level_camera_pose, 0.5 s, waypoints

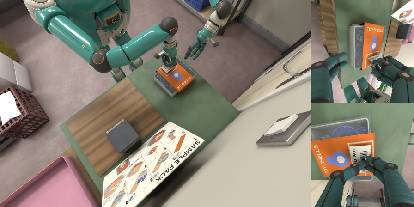R 53 680 448, 6 100 -7, -61 10 79, 0, tips 0 -2 142, 12 14 148, -12 15 146. L 164 654 477, -48 77 -43, -58 -64 -50, 70, tips 0 44 145, 12 -43 146, -12 -43 147. Base. Camera 759, -3 95 31, 100 4 0
R513670362506600493439510579000t500500500i500500500m500500500 L541664369452577457442436450070t500500500i500500500m500500500 B500500500

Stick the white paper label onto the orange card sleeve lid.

R514671362498600503438496579000t500497502i500499499m500496500 L541664369452577457442436450071t500500501
